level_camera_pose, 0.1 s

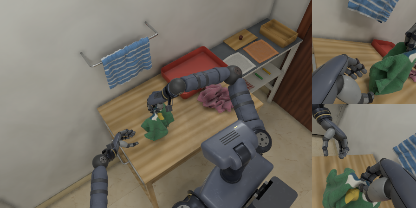R -82 1040 699, 0 100 0, -98 0 21, 0, tips 17 46 122, 22 59 126, 4 56 124, -13 52 121, -28 53 109. L -203 1143 610, 84 46 29, 33 0 -95, 45, tips 15 -17 124, 21 -77 125, 4 -77 125, -13 -78 122, -28 -79 109. Base. Camera 2099, -7 81 58, 100 8 0
R479760425500600500402500521000t500500500i500500500m500500500r500500500l500500500 L449786402584546529533500405045t500500500i500500500m500500500r500500500l500500500 B500500500

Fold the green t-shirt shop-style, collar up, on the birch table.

Rt504533478i498474488m500490495 L452787404584546529533500405044t500497500m500501500
